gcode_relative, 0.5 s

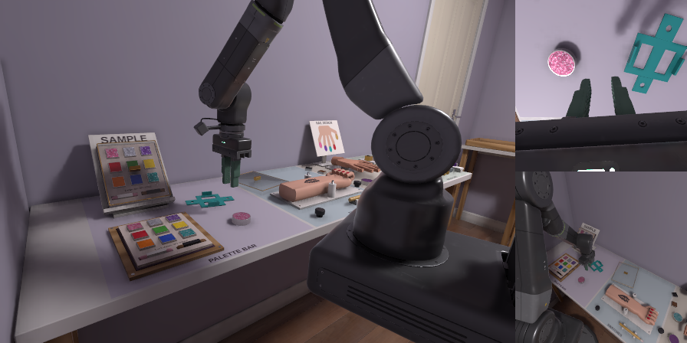R 475 -18 90, 0 0 -100, 98 -20 0, 26. Base. Camera 3 514 318, 56 -78 -27, -80 -59 5

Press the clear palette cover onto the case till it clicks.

G91 G1 X40.2 Y-109.0 Z-1.0 A-0.1 B0.3 C3.3 S26.2
